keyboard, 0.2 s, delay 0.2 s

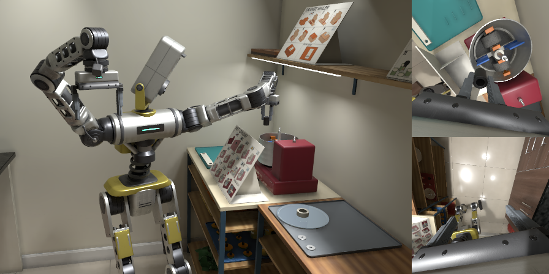R -304 232 1045, 0 100 0, -86 0 -52, 110. L 322 419 1859, 1 100 0, 88 -1 -47, 29. Base. Camera 749, 1 27 96, 100 -2 0

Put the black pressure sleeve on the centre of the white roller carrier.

L> d21 f1 e6 l2 x10
